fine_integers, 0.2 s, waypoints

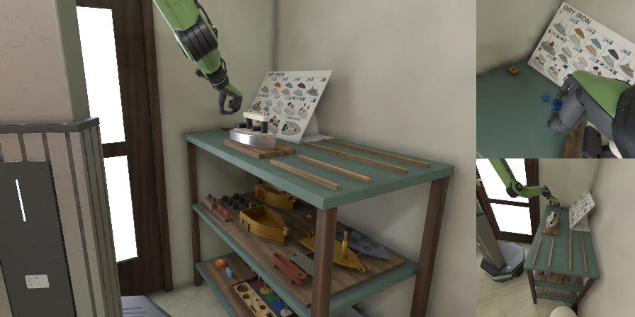R 465 -440 897, 16 5 -99, 59 -80 6, 11, tips 18 29 107, 18 64 108, 6 45 63, -10 43 56. Base. Camera -775 -401 1050, 96 -6 -26, -6 -100 -1
46502,-43994,89746,29682,9838,2554,1067,1761,2858,10668,1772,6397,10801,607,4454,6308,-1010,4296,5621,0,0,0

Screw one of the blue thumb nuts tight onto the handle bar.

46509,-44001,91821,29737,9900,2568,0,1762,3261,10455,1865,5809,10592,603,4454,6368,-1012,4299,5613,2,0,-2
